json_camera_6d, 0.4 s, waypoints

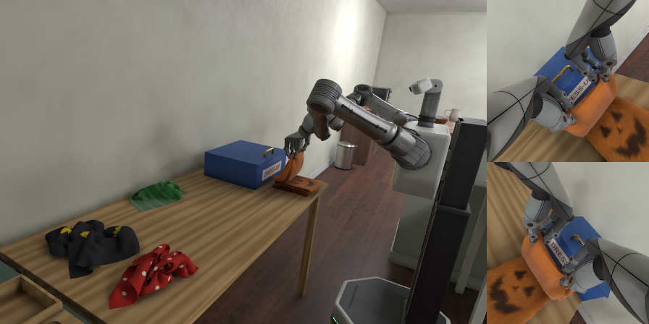R 306 -57 1744, -7 95 31, -99 -9 6, 0, tips 17 42 135, 26 56 136, 8 58 135, -11 52 131. L 253 -31 1651, -7 95 31, 66 28 -70, 1, tips 17 -40 135, 26 -58 136, 4 -58 137, -11 -52 132. Base. Camera 1426, 7 -95 -31
{"right": {"position": [0.306, -0.057, 1.744], "rotation": [-0.081, 0.300, -0.950, -0.994, -0.093, 0.055], "gripper": 0.000, "thumb": [0.017, 0.042, 0.135], "index": [0.026, 0.056, 0.136], "middle": [0.008, 0.058, 0.135], "ring": [-0.011, 0.052, 0.131]}, "left": {"position": [0.253, -0.031, 1.651], "rotation": [0.747, -0.152, 0.647, 0.661, 0.275, -0.698], "gripper": 0.001, "thumb": [0.017, -0.040, 0.135], "index": [0.026, -0.058, 0.136], "middle": [0.004, -0.058, 0.137], "ring": [-0.011, -0.052, 0.132]}, "base": [0.000, 0.000, 0.000]}

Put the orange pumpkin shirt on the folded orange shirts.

{"right": {"position": [0.356, 0.033, 1.742], "rotation": [-0.077, 0.312, -0.947, -0.993, -0.113, 0.044], "gripper": 0.000, "thumb": [0.023, 0.086, 0.110], "index": [0.018, 0.029, 0.123], "middle": [0.006, 0.046, 0.129], "ring": [-0.011, 0.051, 0.131]}, "left": {"position": [0.302, 0.059, 1.646], "rotation": [0.750, -0.141, 0.646, 0.655, 0.298, -0.695], "gripper": 0.000, "thumb": [0.023, -0.084, 0.110], "index": [0.020, -0.033, 0.123], "middle": [0.005, -0.041, 0.128], "ring": [-0.011, -0.052, 0.132]}, "base": [0.000, 0.000, 0.000]}
